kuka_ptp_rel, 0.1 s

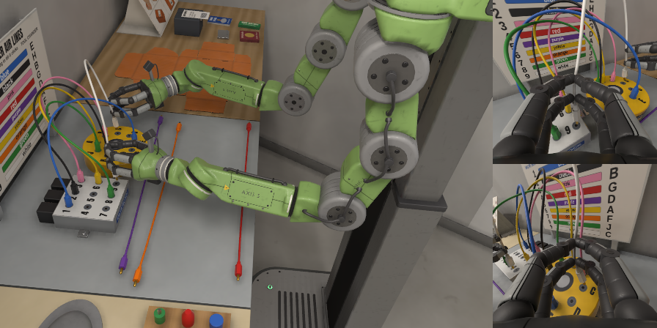R joints 14 11 -5 88 92 -59 34, 664 -151 141, 81 57 -15, 56 -82 -12, 0, tips 18 -4 147, 18 6 148, -18 7 148, -18 -7 148. L joints -8 -15 19 90 58 -24 36, 613 48 142, 90 -41 -16, -43 -89 -12, 0, tips 18 4 147, 18 -6 148, -18 -7 148, -18 7 148. Torso joints 791. Base. Camera 306 867 839, -2 -76 -64, -99 -5 9

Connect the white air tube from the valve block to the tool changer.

R: GRIP(0.3)
